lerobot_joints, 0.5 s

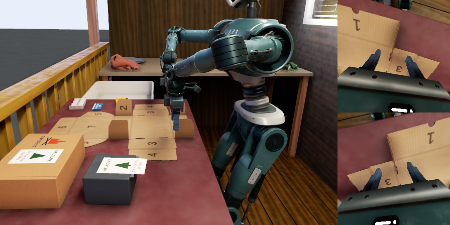R joints 91 48 -110 126 81 -67 81, 346 -139 75, 0 14 -99, 5 99 14, 70. L joints 96 49 -115 123 86 -64 71, 362 154 76, -1 -14 -99, 5 99 -14, 69. Torso joints 447. Base. Camera 523 1174 476, -12 -94 -33, -99 13 1
{"right_j1.pos": 91.4, "right_j2.pos": 48.1, "right_j3.pos": -109.6, "right_j4.pos": 125.8, "right_j5.pos": 81.0, "right_j6.pos": -66.7, "right_j7.pos": 81.5, "right_grip.pos": 64, "left_j1.pos": 96.4, "left_j2.pos": 48.7, "left_j3.pos": -114.7, "left_j4.pos": 122.6, "left_j5.pos": 85.6, "left_j6.pos": -63.5, "left_j7.pos": 70.5, "left_grip.pos": 63, "t1.pos": 447.1, "forward.pos": 0.0, "left.pos": 0.0, "turn_left.pos": 0.0}

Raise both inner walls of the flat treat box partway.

{"right_j1.pos": 90.8, "right_j2.pos": 58.4, "right_j3.pos": -111.7, "right_j4.pos": 113.2, "right_j5.pos": 86.0, "right_j6.pos": -65.1, "right_j7.pos": 54.6, "right_grip.pos": 64, "left_j1.pos": 95.2, "left_j2.pos": 55.3, "left_j3.pos": -116.6, "left_j4.pos": 107.0, "left_j5.pos": 91.2, "left_j6.pos": -62.9, "left_j7.pos": 44.0, "left_grip.pos": 63, "t1.pos": 447.8, "forward.pos": 0.2, "left.pos": 0.0, "turn_left.pos": 0.0}
